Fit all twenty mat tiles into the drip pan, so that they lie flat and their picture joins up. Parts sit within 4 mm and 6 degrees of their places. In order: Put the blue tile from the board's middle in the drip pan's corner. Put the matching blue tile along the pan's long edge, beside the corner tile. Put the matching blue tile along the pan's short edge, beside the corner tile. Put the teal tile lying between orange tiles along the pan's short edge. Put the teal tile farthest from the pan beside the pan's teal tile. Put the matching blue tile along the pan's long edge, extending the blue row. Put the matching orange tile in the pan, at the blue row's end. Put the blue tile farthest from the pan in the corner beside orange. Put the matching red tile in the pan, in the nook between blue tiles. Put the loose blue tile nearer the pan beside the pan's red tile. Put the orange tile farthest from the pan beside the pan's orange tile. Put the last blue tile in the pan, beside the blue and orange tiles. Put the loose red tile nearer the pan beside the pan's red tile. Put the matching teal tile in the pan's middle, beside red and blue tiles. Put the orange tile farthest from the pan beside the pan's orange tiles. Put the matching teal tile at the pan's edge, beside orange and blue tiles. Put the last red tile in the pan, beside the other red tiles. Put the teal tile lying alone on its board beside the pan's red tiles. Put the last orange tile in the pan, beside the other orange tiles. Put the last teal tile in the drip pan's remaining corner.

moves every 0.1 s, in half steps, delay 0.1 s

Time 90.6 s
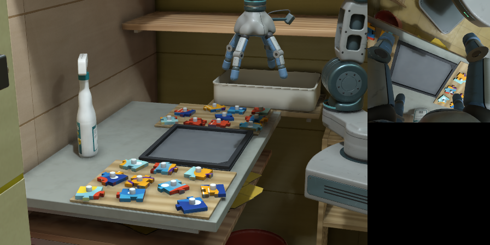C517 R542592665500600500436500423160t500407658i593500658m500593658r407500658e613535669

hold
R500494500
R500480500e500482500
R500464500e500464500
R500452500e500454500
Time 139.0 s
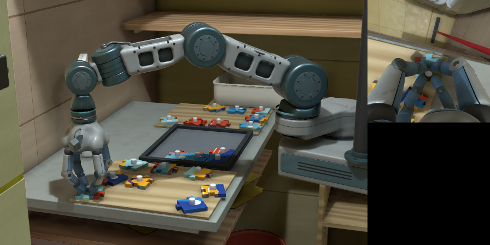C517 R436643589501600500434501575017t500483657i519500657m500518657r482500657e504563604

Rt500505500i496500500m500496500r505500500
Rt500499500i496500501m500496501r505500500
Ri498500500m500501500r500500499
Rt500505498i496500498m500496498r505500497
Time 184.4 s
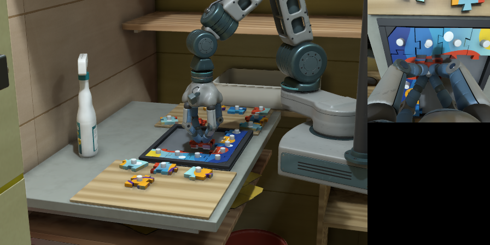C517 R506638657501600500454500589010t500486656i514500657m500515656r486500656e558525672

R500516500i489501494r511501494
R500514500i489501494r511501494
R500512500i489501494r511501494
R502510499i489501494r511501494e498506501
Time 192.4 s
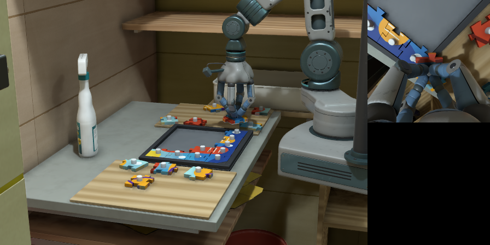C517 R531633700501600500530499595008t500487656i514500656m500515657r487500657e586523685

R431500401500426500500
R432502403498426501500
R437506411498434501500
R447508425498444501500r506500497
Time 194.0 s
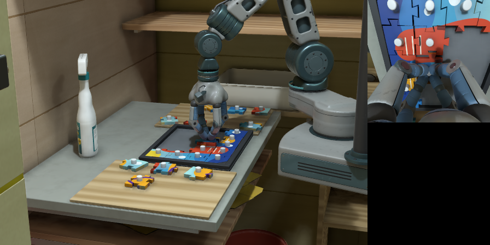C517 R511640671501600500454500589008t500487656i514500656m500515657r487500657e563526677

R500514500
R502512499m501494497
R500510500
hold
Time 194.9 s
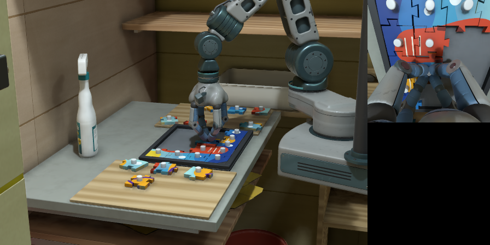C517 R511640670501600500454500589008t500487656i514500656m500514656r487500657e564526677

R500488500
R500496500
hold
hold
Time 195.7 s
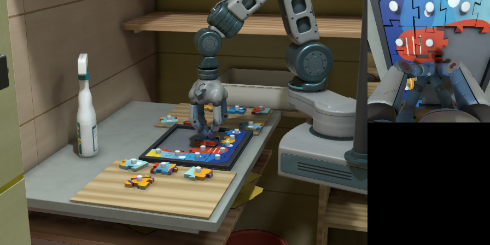C517 R511639670501600500454500589008t500487656i514500657m500514657r487500657e564526677

R500514500i494499497m501495497r506499497
R500514500i494499497m501495497r506499497
R500512500i494499497m501495498r506499497
R500510500i495499497m501495498r506499497
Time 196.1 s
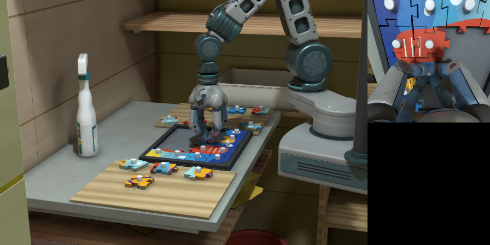C517 R511643670501600500454500589008t500487656i513500656m500514656r487500657e561526677

Ri495499497m501495498r506499497
Ri495499498m501495498r506499497
Ri495499498m501495498r506499497
Ri495499498m501495498r506499497
hold
R500496500
R500476500
R500464500
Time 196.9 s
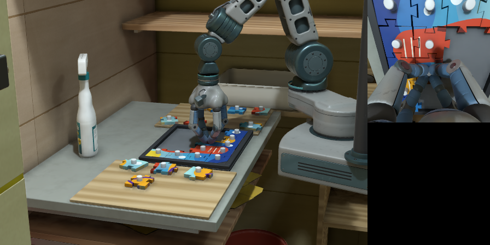C517 R511642670501600500454500589008t500487656i514500656m500514657r487500656e561526677

R500466500i494499497m501495497r506499497
R500480500i494499497m501495497r506499497
Ri494499497m501495497r506499497
Ri494499497m501495498r506499497
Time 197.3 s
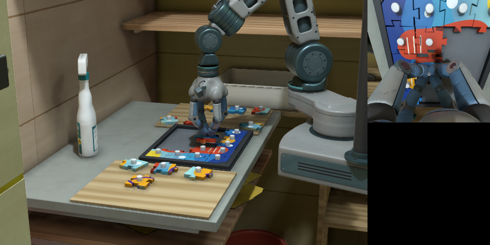C517 R511636670500600500454500589008t500487656i514500656m500514656r487500656e566525678

Ri494499497m501495498r506499497
Ri494499497m501495498r506499497
Ri494499497m501495498r506499497
R500508500i494499497m501495498r506499497
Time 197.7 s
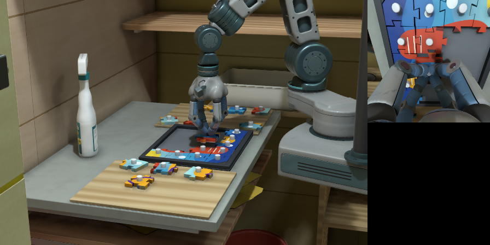C517 R511636670501600500454500589008t500487656i514500656m500514657r487500656e566525678

R501516497i494499497m501495497r506499497
R501520497i494499497m501495497r506499497
R500516500i494499497m501495497r506499497
R500514500i494499497m501495498r506499497
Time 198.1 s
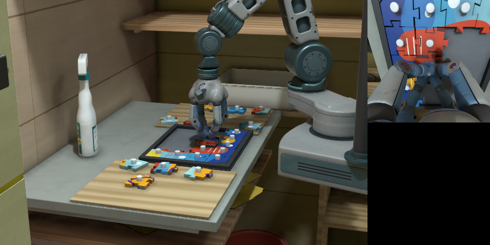C517 R511639670501600500454500589008t500487656i514500656m500514656r487500656e564525677

R500512500i494499497m501495498r506499497
R500512500i494499497m501495498r506499497
R500510500i494499497m501495498r506499497
R500506500i494499497m501495498r506499497
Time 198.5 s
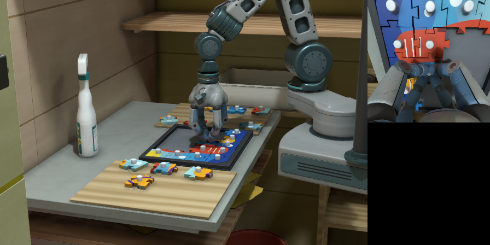C517 R511642670501600500454500589008t500487656i513500656m500514657r487500656e562526677

Ri494499497m501495498r506499497
Ri494499497m501495498r506499497
Ri494499497m501495497r506499497
Ri494498497m501495497r506498497
Rt500501500i497499499m501498499r503499499
Rt500501500i500500501m500500501r499500500
Rt500498500i502500500m500502500r498500500
Rt500496500i504500500m500504500r496500500
Rt500495500i505500500m500505500r496500500
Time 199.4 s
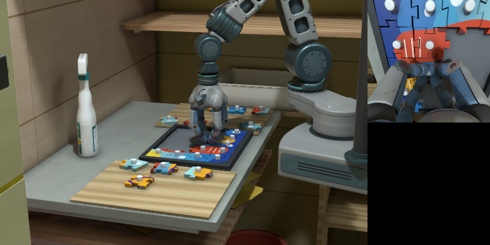C517 R511642670501600500454500589011t500486657i515500657m500516657r485500657e561526677

Rt500496500i504500500r496500500
Rt500496500i503500500r497500500
Ri502500500m500502500r497500500
R500492500t500498501i502500501r498500501
R500480500
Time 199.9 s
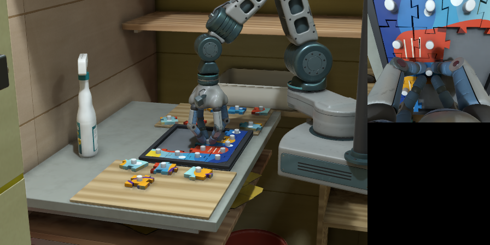C517 R511642670501600500454500589021t500480657i520500657m500520657r480500657e561526677

R500466506500502500500
R502456516500504500500
R503454540504510498500
R506460567506518498500
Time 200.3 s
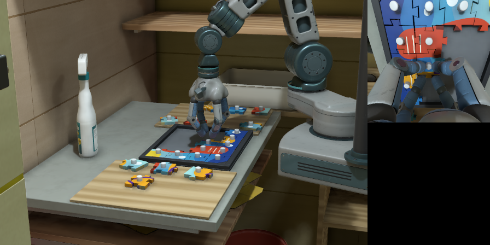C517 R511636671500600500455500589023t500479658i521500658m500521657r479500658e566525678

R509474594507524497500
R511486615510530498500
R513494625512532497500
R512498627513532499500
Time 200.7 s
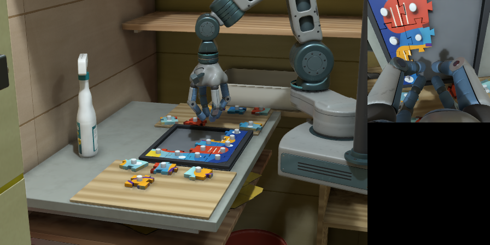C517 R512630690502600505470496595023t500479658i521500658m500521657r479500658e570524682

R512500629513532499500
R514500628513534501500
R513500626515532500500
R512500627515532500500e482518540
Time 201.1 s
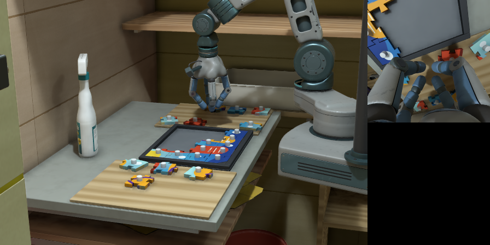C517 R514630717505599512493488599023t500479658i521500658m500521657r479500658e568526687

R510502628514532503500
R512502629515532505500
R511502621514530503500
R508502607514526503500
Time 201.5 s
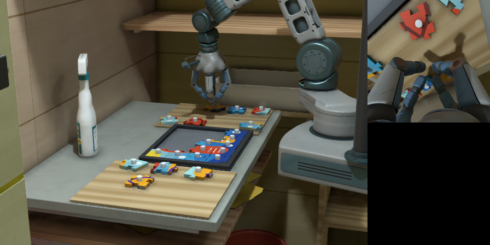C517 R517630743507598520517479596023t500479658i521500658m500521657r479500658e564530696

R507502584512520504500
R503504553508512503500
R500504526505506502500
R499502509
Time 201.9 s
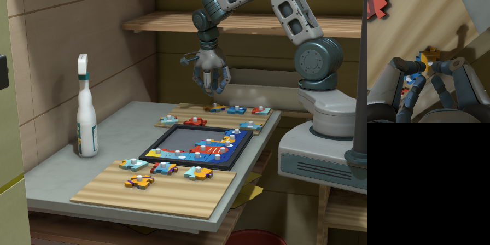C517 R518630761509596525531473591023t500479658i521500658m500521657r479500658e560534703

hold
R500500500500500500500
R498500501
hold
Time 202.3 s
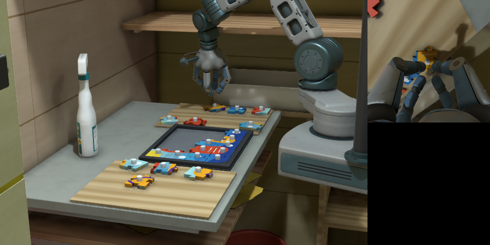C517 R518630763509596526532473591023t500479658i521500658m500521657r479500658e559534704

R500502500
R503518503
R507534506
R508544510
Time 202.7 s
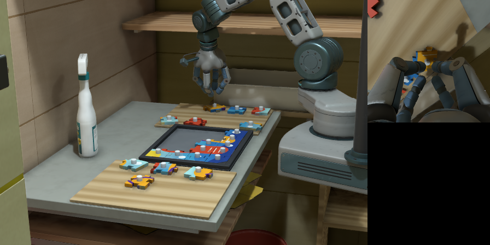C517 R518632763509596526532473591023t500479658i521500658m500521657r479500658e559535704

R506544510
R504536509
R502524506
R502514504
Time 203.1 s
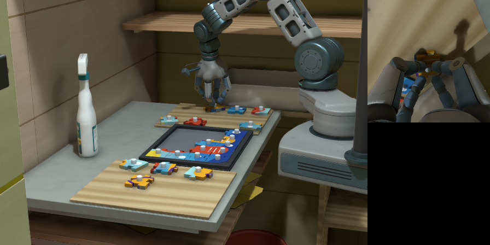C517 R520640765509596526532473591023t500479658i521500658m500521657r479500658e557538708

hold
R501504502t500499500
Rt500505500i494500500m500496500r505500500
hold
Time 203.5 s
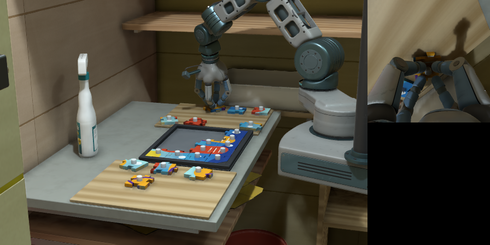C517 R520642765509596526532473591022t500480657i521500658m500521657r479500658e556539708

Ri494500500m500496501r506500500
R500500500t500504500i494500499m500496500r506500499
Rt500504500i494500499m500495500r506500499
Rt500500501i499500500m500495500r501500500
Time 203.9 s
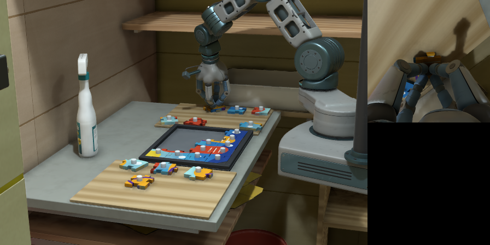C517 R520642766509596526532473591011t500486657i514500658m500516658r485500658e556539709

Rt500499500m500495500
Rm500495500
Rt500504498i494500497m500497498r506500497
Rt500507497i491500496m500495496r509500496
hold
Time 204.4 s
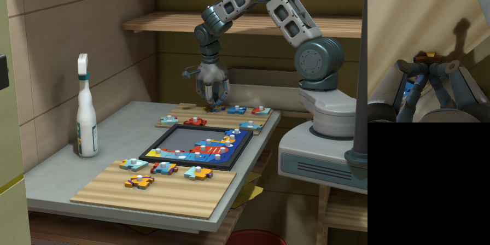C517 R520642766509596526532473591007t500486657i514500658m500512658r486500658e556539708

R498500496t500505498i493500497
R496500491496500502500
R492500482493500503500
R491500473489502505500m500496498
R489500463484500504500
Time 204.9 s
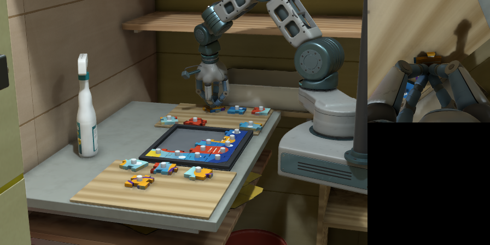C517 R519642764508597524533475591006t500487657i513500658m500512657r486500658e557538708

R484500457481500506500
R483502455479500507500
R484502457482500508500
R487502462483500507500
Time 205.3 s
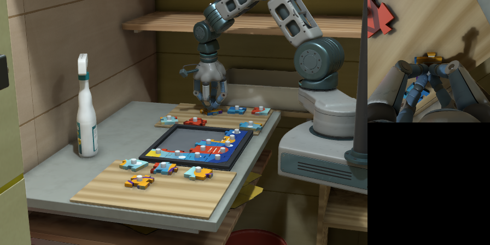C517 R516642755504599512534487593006t500487657i513500658m500512656r486500658e558537708

R488504466484500504500
R493504477488500503500i492499496m500497499r507499496
R496504484493500503500
hold
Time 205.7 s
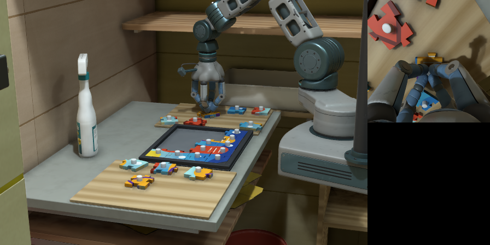C517 R514642748501600502534498594005t500487657i513500658m500511656r486500658e559537708

hold
R499504498
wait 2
R499500498t500502499i496499498m500499499r503499498
R499498498t500499500i501500500m500499500r499500500
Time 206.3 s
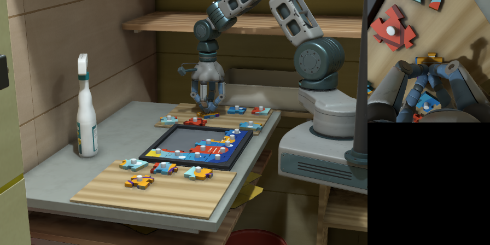C517 R514642747500600501534499594005t500487657i513500658m500512656r487500657e559537708

R500498500t500498500i502500500m500502500r498500500
Rt500495500i505500500m500504500r496500500
Rt500492500i508500500m500509500r493500500
Rm500508501
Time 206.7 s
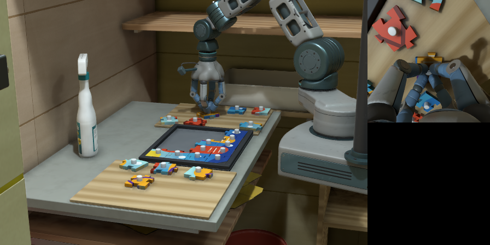C517 R514642747500600500534499594011t500484657i516500658m500514656r484500657e559536708

Ri504500500
hold
hold
R500506500
R500512500500498500500
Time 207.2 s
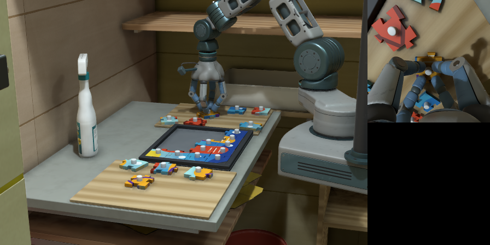C517 R514642747500600501534499594023t500479657i521500658m500521657r479500657e559537708

R500510500e502508506
hold
R502502499
hold
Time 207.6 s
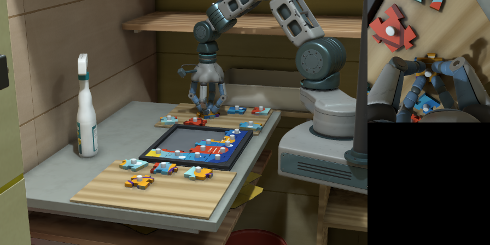C517 R514643747500600501533499594023t500479657i521500658m500521657r479500657e560538709

hold
Rt500504500i495500500m500496500r504500500
hold
Rt500504500i495500500m500496500r504500500
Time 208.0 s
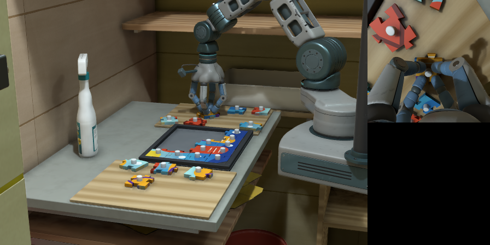C517 R514643747500600501533499594020t500481657i519500657m500519657r480500657e560538709

Rt500504500i500500499m500496500r505500500
Rt500504500i501500500m500496500
Rt500504500m500496500r499500500
Rt500501500i499500500m500499500r501500500
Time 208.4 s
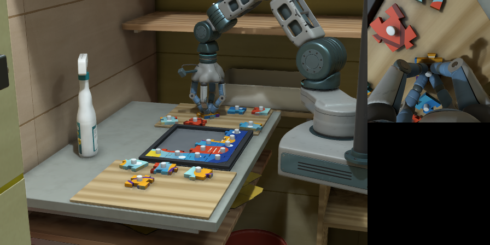C517 R514643747500600501533499594011t500485658i518500657m500515658r484500658e560538709

Rt500503498i494500498m500495497r506500497
Rt500506496i490500495m500490494r511500494
Rt500507496i489500494m500488493r512500494
Ri492500496
hold
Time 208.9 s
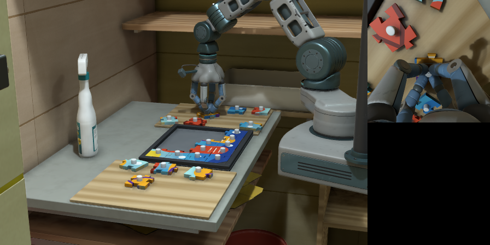C517 R514644747500600500533500594009t500486657i514500656m500514657r486500657e560538709

hold
R500496500
R500490500
R500482500
R500474500500498500500
R500468494500492500500
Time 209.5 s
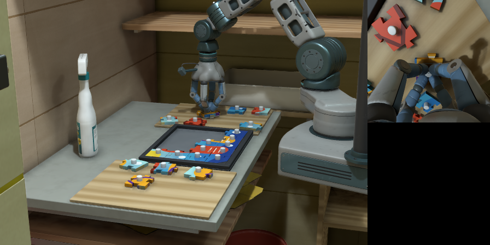C517 R514642747500600500533499594009t500486657i514500656m500514657r486500657e560537708

R500466485500484500500
R499470466499466498500
R499476451499448498500
R499486435500432500500
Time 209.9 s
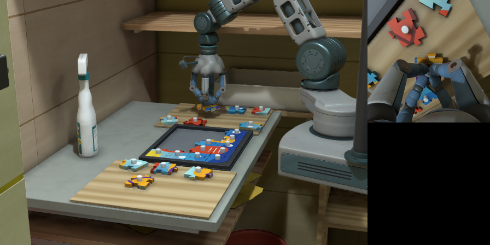C517 R514635744500600501521499598009t500486657i514500656m500514657r486500657e563534705

R501494428498422501500
R501498424497418499500
R500500422499416498500
R498500423500416500500
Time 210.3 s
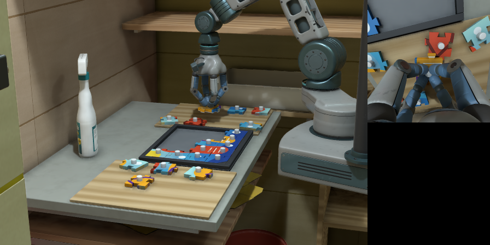C517 R514633729500600500468500595009t500486657i514500656m500514657r486500657e567530698

R500500422498416501500
R500500422497416499500
R500500422499418498500
R498500423499418498500
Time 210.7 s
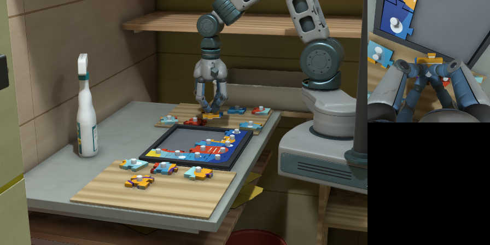C517 R514633713500600500419500559009t500486657i514500656m500514657r486500657e570527691

R499500425497416499500
R499500425498416501500
R501500424500418500500
R501504430499426498500
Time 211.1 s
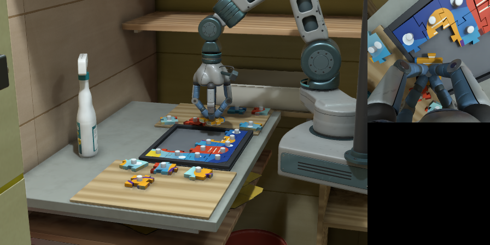C517 R515633697500600500400500503009t500486657i514500656m500514657r486500657e572526686

R500508442499438498500
R498512460498456501500
R501514476498474501500e495508498
hold
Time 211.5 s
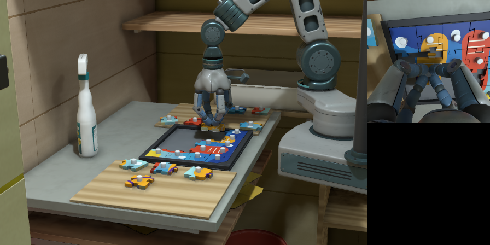C517 R515635685500600500409500459009t500486657i514500656m500514657r486500657e571525683

R502502499500498500500
hold
hold
R498514501
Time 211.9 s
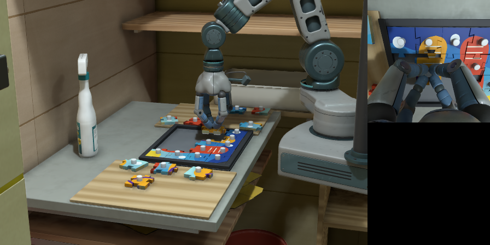C517 R515636684500600500411500454009t500486657i514500656m500514657r486500657e571526683

R498526501
R498526501
R501518502
R502514499
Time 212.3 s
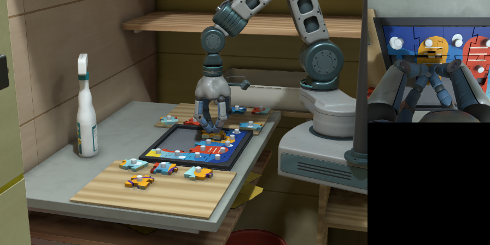C517 R515640684500600500411500455009t500486657i514500656m500514657r486500657e569527683

R502514499r510500495
R500512500
R500510500
hold
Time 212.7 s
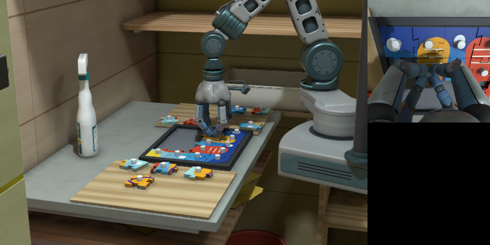C517 R515643684500600500411500455009t500486657i514500656m500514657r486500657e567528683

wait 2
Rt500503498i496500498m500494497r505500498
Rt500499500i499500500m500501500r499500500
Rt500498500i502500500m500502500r498500500
Rt500496500i504500500m500504500r496500500
Ri504500500r496500500
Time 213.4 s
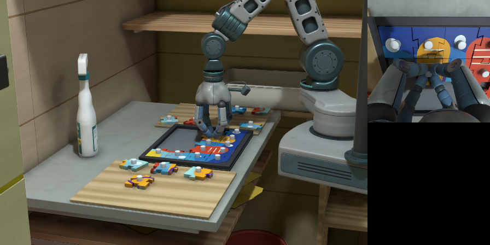C517 R515643684500600500411500455013t500484657i515500656m500516657r484500657e566528683

Rm500503500
Ri501500500
Rm500502500r498500500
R500494500i499500500
R500480500
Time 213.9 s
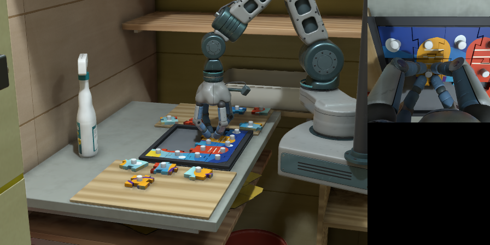C517 R515644684500600500411500455018t500481657i519500656m500519656r481500657e566528683

R500464506t500499500i501500500
R504452516502500499500t500498501i502500501m500501501r499500501
R512450534504500498500i503500501
R520456559506500498500m500501501
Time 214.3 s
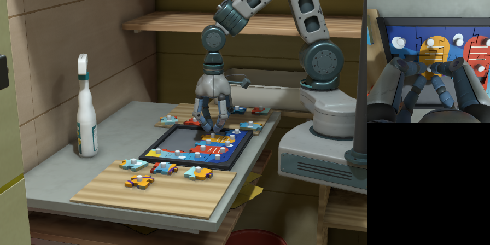C517 R515637685500600501411500455021t500480657i519500656m500520657r480500657e571526683

R528470584507500497500t500499500m500501500
R534484603509500496500
R537494610511498495500
R539498614511498495500
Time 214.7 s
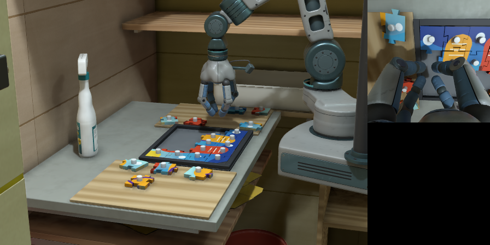C517 R520630701502600505411504455023t500479657i521500657m500521657r479500658e578525686

R539500614511500495500
R539500614511500495500
R537500615514500496500
R539500614514498496500
